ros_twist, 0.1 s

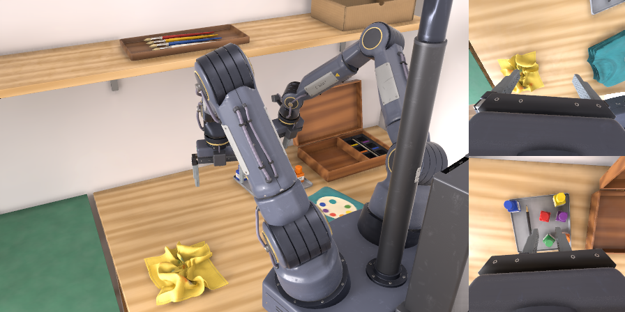R 583 -254 143, 30 -5 -95, -13 -99 1, 34. L 447 104 232, 6 -4 -100, -53 -85 0, 110. Base. Camera -443 748 962, 68 -53 -51, -63 -78 -2

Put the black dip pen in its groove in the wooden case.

right_twist: {linear: {x: -0.022, y: 0.160, z: -0.067}, angular: {x: 0.09, y: 0.39, z: 0.06}}
right_gripper: {position: 0.034}
left_twist: {linear: {x: 0.000, y: 0.000, z: 0.000}, angular: {x: 0.00, y: 0.00, z: 0.00}}
left_gripper: {position: 0.110}
cmd_vel: {linear: {x: 0.000, y: 0.000}, angular: {z: 0.00}}
